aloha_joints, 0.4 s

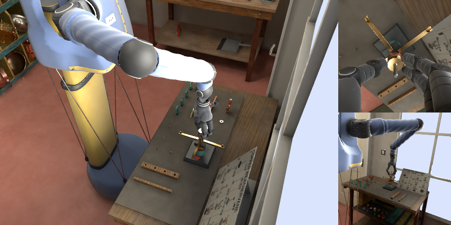R joints 109 37 -136 114 -53 0 -153, 678 -251 214, 1 -2 -100, 69 -72 2, 31, tips 0 -28 177, 15 26 178, -15 26 178. Torso joints 905. Base. Camera 887 -1278 1413, -24 65 -72, 95 32 -3
[1.895, 0.639, -2.374, 1.984, -0.931, -0.007, -2.663, 0.21, 0.000, -0.028, 0.177, 0.015, 0.026, 0.178, -0.015, 0.026, 0.178, 0.905, 0.000, 0.000, 0.000]

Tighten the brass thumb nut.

[1.854, 0.673, -2.306, 1.977, -0.985, -0.015, -2.884, 0.13, 0.000, -0.024, 0.176, 0.015, 0.019, 0.178, -0.015, 0.019, 0.178, 0.905, 0.000, 0.000, 0.000]
